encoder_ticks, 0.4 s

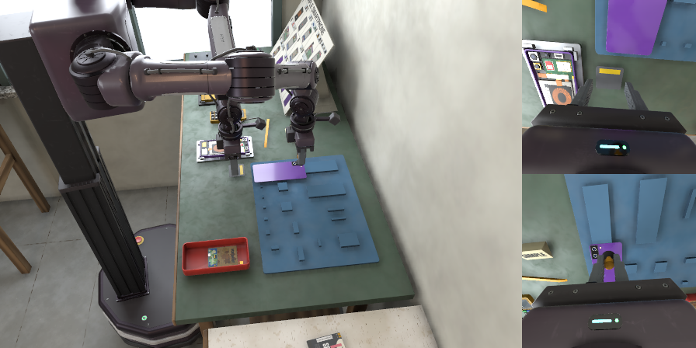R joints 97 25 -125 81 -59 10 -23, 535 -161 71, 0 0 -100, -15 -99 0, 16. L joints 84 -8 -115 88 -66 -5 -4, 344 -94 34, 0 0 -100, -17 -99 0, 59. Torso joints 836. Base. Camera 209 -1009 947, 16 67 -72, 97 -26 -2
3147,2327,626,2975,1379,2164,1783,16,3003,1959,742,3047,1299,1987,2003,59,836,0,0,2048

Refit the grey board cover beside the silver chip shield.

3147,2327,626,2975,1379,2164,1783,0,2981,1950,722,3009,1320,1983,1979,58,836,0,0,2048
